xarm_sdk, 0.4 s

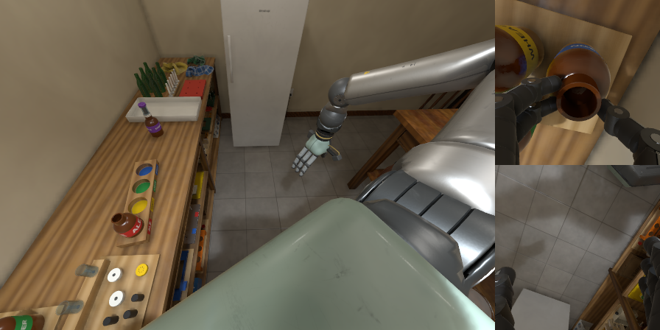R 360 -502 1098, 0 -1 -100, 0 100 -1, 126, tips 0 -75 145, 23 74 147, 0 74 147, -23 74 147. L 362 747 1017, 0 0 -100, 25 97 0, 35, tips 0 27 145, 23 -25 147, 0 -26 146, -23 -102 129. Base. Camera 117 -38 1656, 52 -32 -79, -52 -85 0
right.set_servo_cartesian([360.2, -501.5, 1097.9, -179.3, -0.1, 180.0])
right.set_gripper_position(850)
right.move_thumb(0.0, -75.3, 145.1)
right.move_index(23.0, 73.6, 146.7)
right.move_middle(0.0, 73.6, 146.7)
right.move_ring(-23.0, 73.6, 146.7)
left.set_servo_cartesian([362.1, 747.3, 1017.1, 179.9, -0.1, 165.6])
left.set_gripper_position(237)
left.move_thumb(0.0, 27.2, 145.1)
left.move_index(23.0, -24.8, 146.6)
left.move_middle(0.0, -25.7, 146.2)
left.move_ring(-23.0, -102.4, 129.3)
base.move(0.0, 0.0, 0.0)

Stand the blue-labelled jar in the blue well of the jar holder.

right.set_servo_cartesian([360.5, -501.5, 1098.0, -179.4, -0.1, 180.0])
left.set_servo_cartesian([361.9, 747.1, 1021.2, 179.9, -0.1, 165.6])
left.set_gripper_position(111)
left.move_thumb(0.0, 8.2, 139.2)
left.move_index(23.0, -10.3, 142.9)
left.move_middle(0.0, -12.5, 143.4)
left.move_ring(-23.0, -99.4, 131.3)
